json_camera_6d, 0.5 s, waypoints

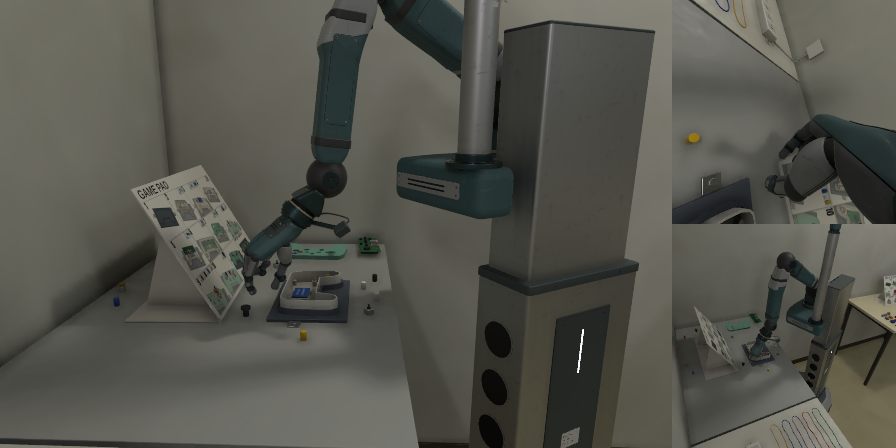R -136 117 892, -16 87 46, -83 13 -54, 17, tips 15 24 124, 15 69 125, 7 44 74. Base. Camera 1178, -1 -97 -23
{"arm": {"position": [-0.136, 0.117, 0.892], "rotation": [0.533, 0.467, -0.706, -0.831, 0.133, -0.540], "gripper": 0.017, "thumb": [0.015, 0.024, 0.124], "index": [0.015, 0.069, 0.125], "middle": [0.007, 0.044, 0.074]}, "base": [0.000, 0.000, 0.000]}

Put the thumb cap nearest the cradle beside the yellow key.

{"arm": {"position": [-0.183, 0.123, 0.937], "rotation": [0.434, 0.463, -0.773, -0.894, 0.112, -0.434], "gripper": 0.018, "thumb": [0.015, 0.024, 0.124], "index": [0.015, 0.070, 0.125], "middle": [0.007, 0.044, 0.074]}, "base": [0.000, 0.000, 0.000]}
